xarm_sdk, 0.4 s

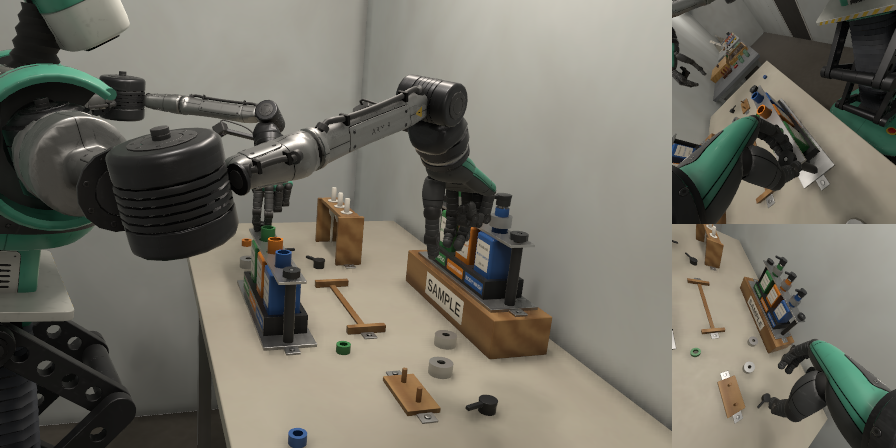R 508 -382 1038, 0 -1 -100, 91 42 -1, 45, tips 14 17 125, 24 76 126, 7 76 125, -10 41 66, -21 39 59. L 461 125 934, -1 1 -100, 35 94 0, 20, tips 25 -30 124, 24 -64 126, 5 -65 126, -9 -40 57, -22 -40 52. Base. Camera -45 -1045 1293, 48 83 -27, 87 -49 6
right.set_servo_cartesian([508.5, -382.3, 1038.1, -179.7, 0.4, 114.9])
right.set_gripper_position(395)
right.move_thumb(14.4, 16.7, 124.6)
right.move_index(23.5, 76.2, 125.6)
right.move_middle(6.9, 76.4, 125.4)
right.move_ring(-9.8, 40.6, 65.8)
right.move_little(-21.2, 38.5, 59.1)
left.set_servo_cartesian([461.4, 124.9, 933.8, 179.8, -0.4, 159.7])
left.set_gripper_position(175)
left.move_thumb(25.5, -30.0, 124.0)
left.move_index(24.3, -64.5, 125.7)
left.move_middle(4.6, -64.9, 125.6)
left.move_ring(-9.3, -40.1, 57.5)
left.move_little(-21.7, -40.2, 51.8)
base.move(0.0, 0.0, 0.0)

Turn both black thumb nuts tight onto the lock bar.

right.set_servo_cartesian([508.3, -382.0, 1038.4, -179.7, 0.4, 114.9])
right.move_thumb(14.5, 16.6, 124.7)
right.move_index(23.5, 76.4, 125.6)
right.move_middle(6.9, 76.4, 125.3)
right.move_ring(-9.8, 40.6, 65.3)
right.move_little(-20.9, 38.4, 58.6)
left.set_servo_cartesian([461.8, 124.9, 937.8, 179.8, -0.4, 159.2])
left.set_gripper_position(338)
left.move_thumb(19.1, -18.8, 124.0)
left.move_index(24.3, -74.5, 125.6)
left.move_middle(5.6, -74.6, 125.1)
left.move_ring(-9.8, -39.8, 60.4)
left.move_little(-21.2, -39.2, 54.6)
